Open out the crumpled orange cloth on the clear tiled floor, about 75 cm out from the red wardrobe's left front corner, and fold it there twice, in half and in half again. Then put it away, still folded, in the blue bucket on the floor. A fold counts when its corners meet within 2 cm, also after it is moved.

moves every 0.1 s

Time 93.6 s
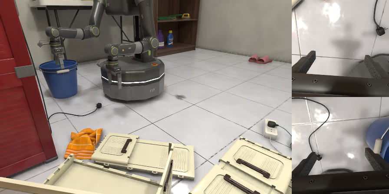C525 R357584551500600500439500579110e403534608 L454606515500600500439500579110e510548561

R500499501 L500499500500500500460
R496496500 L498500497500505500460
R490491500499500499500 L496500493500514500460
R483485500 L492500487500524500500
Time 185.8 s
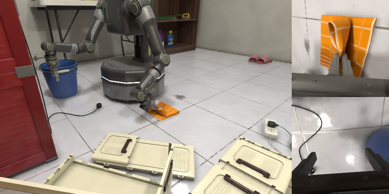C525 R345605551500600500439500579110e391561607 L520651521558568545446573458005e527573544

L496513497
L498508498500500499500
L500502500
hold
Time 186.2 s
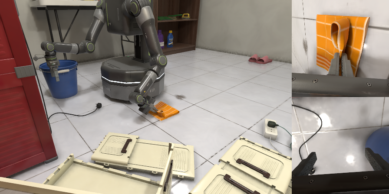C525 R345605551500600500439500579110e391561607 L519654520559567545447574459005e522575543

hold
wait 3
L500499500500500500518
hold
hold
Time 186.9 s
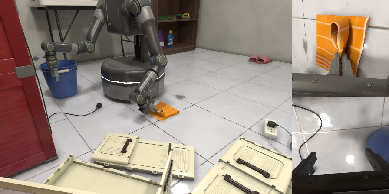C525 R345605551500600500439500579110e391561607 L519654520559567545447574459005e523575543

hold
hold
hold
hold
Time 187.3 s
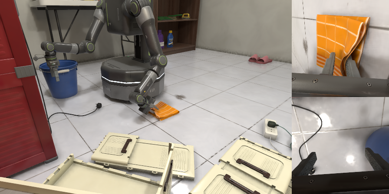C525 R345605551500600500439500579110e391561607 L519654520559567545447574459023e523575543

hold
hold
hold
L499499499
L494496495
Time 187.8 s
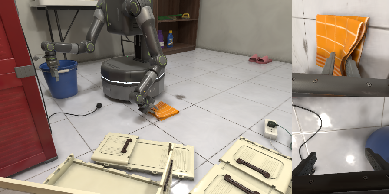C525 R345605551500600500439500579110e391561607 L519654520559567545447574459023e522575543

L488492491
L484489488
L483487487
L483483487498500503500
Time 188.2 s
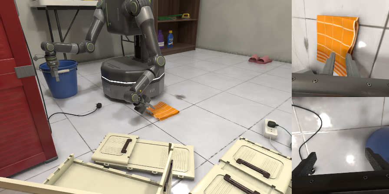C525 R345605551500600500439500579110e391561607 L511649514558568545446574458023e519575539

L484480487495500507500
L487481489494500508500
L490484493495500507500
L494490496497500505500
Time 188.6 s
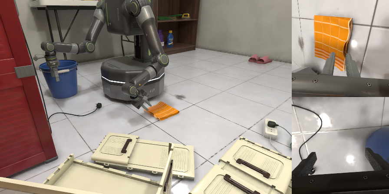C525 R345605551500600500439500579110e391561607 L506641510551577539439564453023e524573538

hold
L500499500
hold
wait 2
L500500499
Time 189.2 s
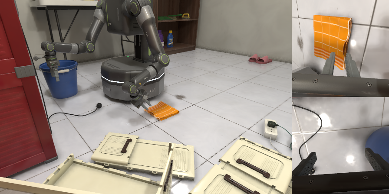C525 R345605551500600500439500579110e391561607 L506641510550578539438563453023e525572538

hold
hold
hold
L504498501500507504540
L509498503501515508540
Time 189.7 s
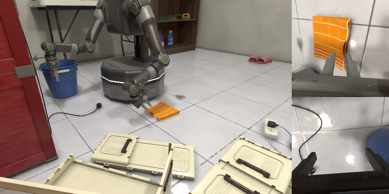C525 R345605551500600500439500579110e391561607 L506641510550578538437563454023e527572539

L513498505502524511540
L515498505502530514540
L517497506502532516529
L517497505502533517500
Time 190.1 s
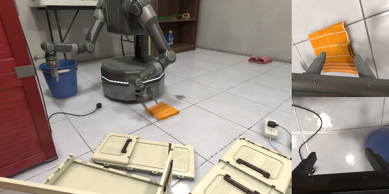C525 R345605551500600500439500579110e391561607 L513640512544588519412547490071e539568548

L517497505502533517500
L517498506502533517500
L517498506502533517500
L517498506502532516500
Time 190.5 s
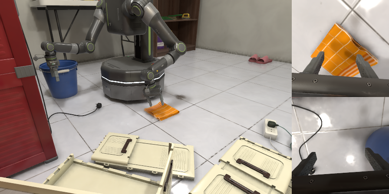C525 R345605551500600500439500579110e391561607 L520639514526597504410522538072e556556556

L517498506502533516500
L517499506502533517500
L517499506502533517500
L517499505502533516500
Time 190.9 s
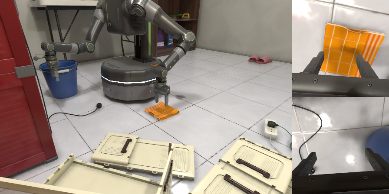C525 R345605551500600500439500579110e390561607 L527639517505600500432503573072e570541557

L517500505502534515500
L518500506502534514500
L518501506502534514500
L517501506502534514500
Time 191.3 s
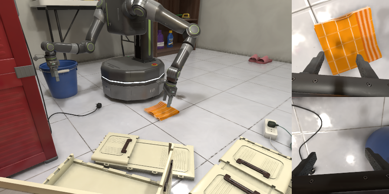C525 R345605551500600500439500579110e390561607 L536640520482598509484488598072e575532554

L516501506501533513500
L516502506502533513500
L516502506502534514500
L516502506502534515500
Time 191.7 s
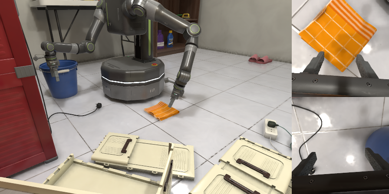C525 R345605551500600500439500579110e390561607 L543641522470592524535488593072e574531550

L517502506502534515500
L517502506502534514500
L514501505502528512500
L510501504501521509500
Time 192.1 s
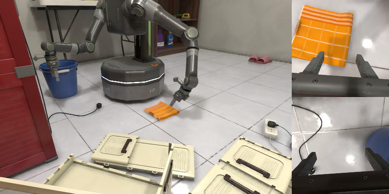C525 R345605551500600500439500579110e390561607 L550642524467584542575497566072e570537545

L505500503500512505500
hold
hold
L498507504500500499500
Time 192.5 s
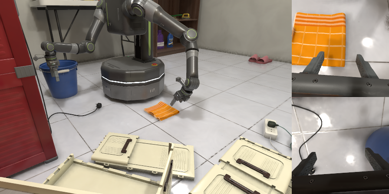C525 R345605551500600500439500579110e390561607 L551642525468583546582500557072e569538544

L495514509
L492519512
L491520513
L491519512
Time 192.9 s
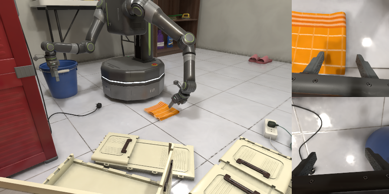C525 R345605551500600500439500579110e390561607 L548650530468583546582500557072e565545548

L493517510
L496514507
L498510504
L499505501
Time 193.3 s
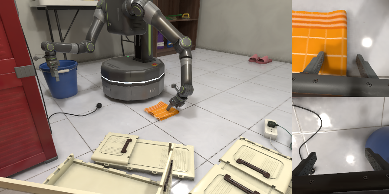C525 R345605551500600500439500579110e390561607 L546656533468583546582500557072e561550549

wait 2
L500500500500500500460
L500500500500500500460
L500500500500500500460
hold
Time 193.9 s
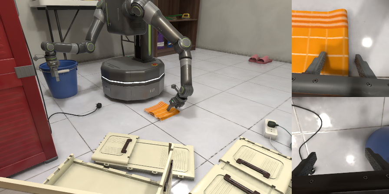C525 R345605551500600500439500579110e390561607 L546657533468583546582500557066e561551549

L500499500500500500460
L500499500500500500490
L500500501500500499490
L500500501500500499490
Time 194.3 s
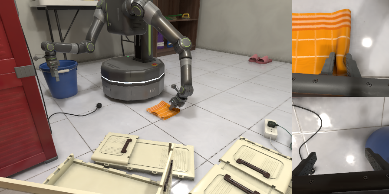C525 R345605551500600500439500579110e390561607 L546657533469583546582499557019e561551549

L500500500500500500490
L500500500500501500490
L500500500500500500490
L500500500500500500490
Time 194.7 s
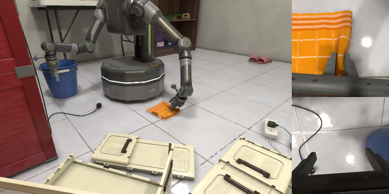C525 R345605551500600500439500579110e390561607 L546657533469583546582499557017e561551549

L500500500500500500492
L500500500500500500492
L500500500500500500492
L500500500500500500494
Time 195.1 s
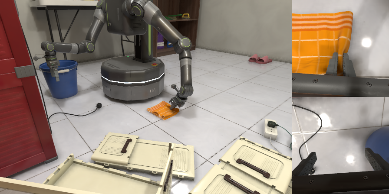C525 R345605551500600500439500579110e390561607 L546657533469583546582499557011e561551549

L500500500499500500494
hold
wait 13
L500500500
L500499500
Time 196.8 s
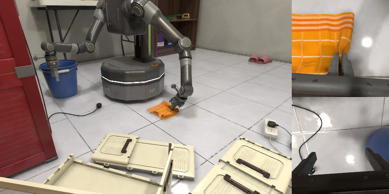C525 R345605551500600500439500579110e390561607 L546656533468583546582500557006e561551549

hold
hold
L500499501
R500495500e500496500 L500496501e499497500
R500489500e500489500 L500490500e498491499
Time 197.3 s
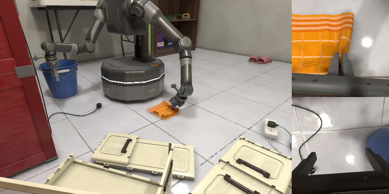C525 R345605551500600500439500579110e390560607 L546656533469583546582500557006e561550549

R500482500e500482500 L500483500e498484499
R500477501e500479500 L500477500e501478500
R500472501e499478499 L500472500e504474501
R500475500e499478499 L500474500e502476500
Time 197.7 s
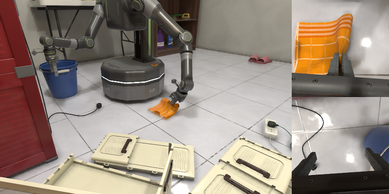C525 R345595551500600500439500579110e390551607 L546646533469583546582500557006e562540549

R500478500e500478499 L500477500e500479499
R500480501e500479500 L499479500e498481499
R500478501e500479500 L500478500e499480499
R500478501e500479500 L500478500e499480499
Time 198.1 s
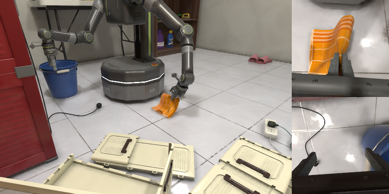C525 R345585551500600500439500579110e390542607 L546636533469583546582500557006e562531549

R500478500e500479499 L500478500e500479499
R500479500e500479499 L500479500e499480499
R501480500e500479500 L500480500e498481499
R501484501e501480500 L500484500e495485498
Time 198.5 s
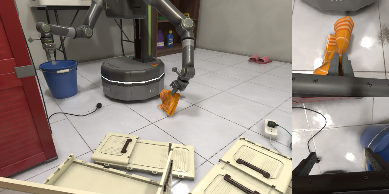C525 R345576551500600500439500579110e390533607 L546627533469583546582500557006e562521549

R500491501e500485501 L500490501e494491498
L500496501
hold
hold
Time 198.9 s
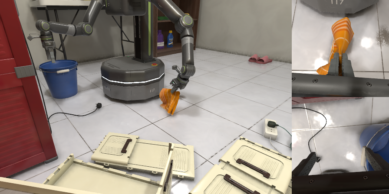C525 R345574551500600500439500579110e390529607 L546625533469583546582500557006e561519549

hold
hold
L500499500
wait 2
R501497501499494500466 L494490496
R501495502497487500500 L486480491501500500500
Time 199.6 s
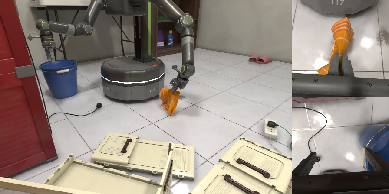C525 R345574551500600500438500578110e391529607 L546624533469583546582499557006e562518549

R501494503496481500500 L479472487
R502494504496477500500 L473468485501501501500
R502493504495475501500 L468469484
R501492503495475501500 L464473484
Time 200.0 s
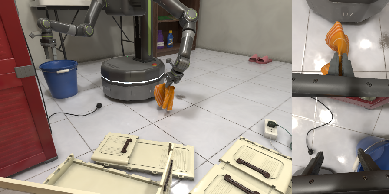C525 R346571552500600493414504552076e392532610 L534611526469582547583499556006e567511545

R502493503496475500500 L460478484500499500500
R502493504495475500500 L458482484500499501500
R502493504495475501500 L457484484500499501500
R502492503495475501500 L457485485500498501500
